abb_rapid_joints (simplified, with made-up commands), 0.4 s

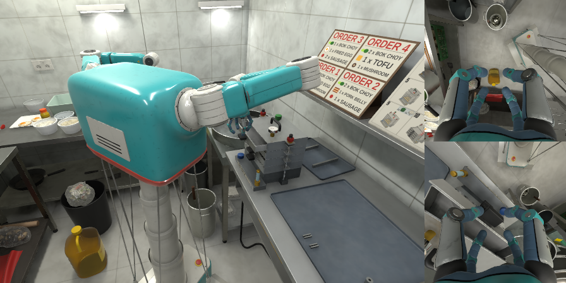R joints 90 53 -92 118 89 -74 33, 386 -177 234, 3 -6 -100, 65 76 -2, 52, tips 0 -35 122, 30 0 123, 0 31 122, -32 0 123. L joints 58 80 -54 126 -89 89 -17, 359 324 275, 0 0 -100, 24 -97 0, 40, tips 0 26 123, 26 0 123, 0 -27 123, -27 0 123. Torso joints 607. Base. Camera -446 -636 746, 69 51 -52, 58 -81 -2
T_ROB_R: MoveAbsJ [89.7,53.3,-91.9,118.1,88.8,-74.2,32.8], v10, fine, tool0;
T_ROB_R: g_MoveTo 52.4;
T_ROB_R: Set_thumb [0.0,-34.7,122.5];
T_ROB_R: Set_index [29.7,0.0,122.7];
T_ROB_R: Set_middle [0.0,31.1,122.4];
T_ROB_R: Set_ring [-31.7,0.0,123.1];
T_ROB_L: MoveAbsJ [58.1,79.9,-54.4,126.1,-88.6,88.9,-17.1], v10, fine, tool0;
T_ROB_L: g_MoveTo 39.6;
T_ROB_L: Set_thumb [0.0,26.3,122.9];
T_ROB_L: Set_index [26.4,0.0,122.8];
T_ROB_L: Set_middle [0.0,-26.7,123.3];
T_ROB_L: Set_ring [-26.7,0.0,123.4];
Set_torso [607.4];
Set_base [0.0,0.0,0.0];

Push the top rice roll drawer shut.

T_ROB_R: MoveAbsJ [90.3,46.5,-91.6,124.3,86.3,-75.0,46.2], v200, fine, tool0;
T_ROB_R: g_MoveTo 54.9;
T_ROB_R: Set_thumb [0.0,-34.0,123.2];
T_ROB_R: Set_index [34.7,0.0,122.6];
T_ROB_R: Set_middle [0.0,34.5,122.3];
T_ROB_R: Set_ring [-34.4,0.0,123.2];
T_ROB_L: MoveAbsJ [58.2,79.9,-54.3,126.1,-88.6,89.0,-17.1], v10, fine, tool0;
T_ROB_L: g_MoveTo 39.5;
T_ROB_L: Set_thumb [0.0,26.7,122.4];
T_ROB_L: Set_index [27.5,0.0,122.7];
T_ROB_L: Set_middle [0.0,-26.6,123.3];
T_ROB_L: Set_ring [-26.6,0.0,123.4];
Set_base [-0.2,0.0,0.0];
